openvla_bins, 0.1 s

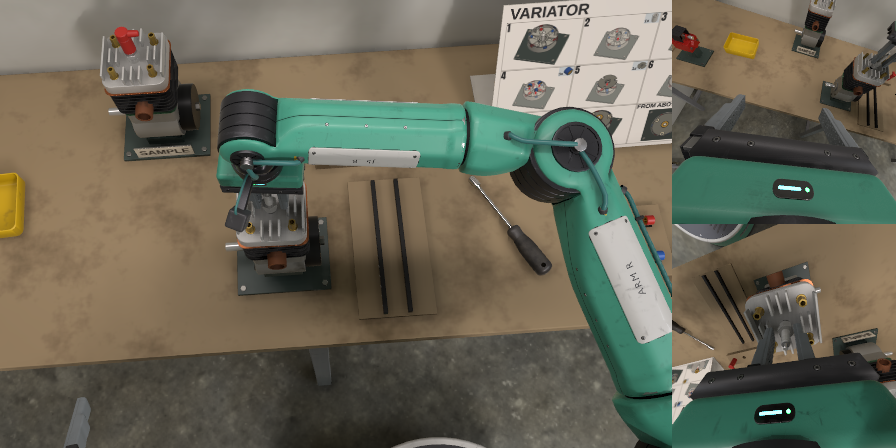R -97 -36 939, 2 36 93, -100 -3 4, 29. L -349 224 721, -15 -47 87, 98 -18 7, 110. Base. Camera 1113, -1 -37 -93

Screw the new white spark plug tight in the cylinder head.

128 128 128 127 112 87 66 128 128 128 128 128 128 255 128 128 128
